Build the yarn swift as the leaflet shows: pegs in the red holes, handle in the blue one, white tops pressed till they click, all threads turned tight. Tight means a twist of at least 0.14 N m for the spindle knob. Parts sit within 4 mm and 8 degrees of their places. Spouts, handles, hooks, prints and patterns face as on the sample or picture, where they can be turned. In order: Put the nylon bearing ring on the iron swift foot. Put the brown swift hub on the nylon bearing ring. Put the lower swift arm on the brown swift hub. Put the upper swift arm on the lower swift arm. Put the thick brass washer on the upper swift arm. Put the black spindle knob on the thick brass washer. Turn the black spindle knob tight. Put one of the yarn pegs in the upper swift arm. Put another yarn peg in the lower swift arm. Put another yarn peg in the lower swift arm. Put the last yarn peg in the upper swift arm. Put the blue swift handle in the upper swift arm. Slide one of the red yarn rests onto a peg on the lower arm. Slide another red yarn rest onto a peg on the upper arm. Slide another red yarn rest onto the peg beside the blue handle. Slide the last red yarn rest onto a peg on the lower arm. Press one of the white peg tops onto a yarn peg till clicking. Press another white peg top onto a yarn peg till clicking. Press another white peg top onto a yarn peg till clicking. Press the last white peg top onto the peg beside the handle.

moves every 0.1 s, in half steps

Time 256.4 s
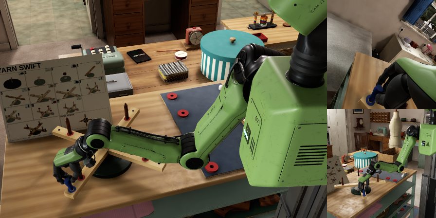C537 R434712433497600501401497511005t515538622i524567626m506549620r490543556e530684438

R504530501500498498500i496473489m500501502
hold
R504522503t506523490i494475491m500495497
R498496500498504500500t506524488i499486495m499492495
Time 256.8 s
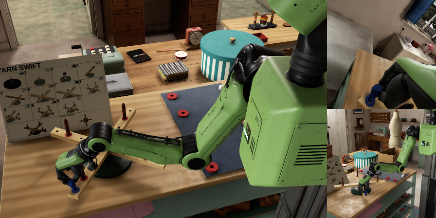C537 R435716433498600501401497510000t514545620i521552622m506552623r490543556e531685438

R500474500496508501500t504521490m499490495
R502470502493512503500i499492497
R502476502491514505500t505521490
R500486500t505522489i499490497m500489495
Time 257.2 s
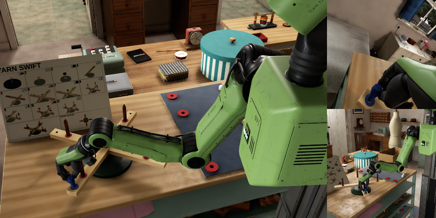C537 R436711434496600497402496518000t514547621i522553623m506552623r490543556e532685439

Rm499489494
Rt504523488i498489496m498488494
Rm498488494
hold
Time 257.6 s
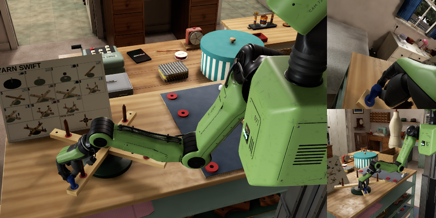C537 R436711434496600496402496519000t514549620i524552624m505550623r490543556e532685439

Rt504518491i497491496m500491495
Rt501504498i499500499m499499498r500498504
Rt500485503i501511501m501512501r500499506
Rt500477504i501515501m500517502r500498508
